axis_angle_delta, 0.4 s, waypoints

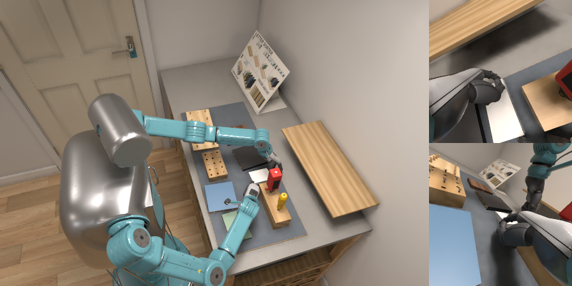R 531 22 11, 1 31 -95, 70 68 22, 0, tips 33 79 94, 29 108 122, 5 40 64. L 643 78 50, -31 -29 -90, -92 -16 37, 0, tips 33 -78 94, 29 -113 120, 5 -40 64. Base. Camera 207 -591 1219, 16 61 -78, 97 -26 0

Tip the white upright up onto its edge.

right position: 0.1 0.2 2.4; rotation: 0.32 0.87 -0.38 0.6; thumb: -0.1 0.0 0.1; index: -0.1 0.2 -0.1; middle: 0.0 0.0 0.0
left position: 0.0 0.2 2.3; rotation: 0.48 -0.88 -0.05 0.7; thumb: 0.0 0.0 0.0; index: -0.1 0.6 0.2; middle: 0.0 0.0 0.0
base: 0.0 0.0 0.0
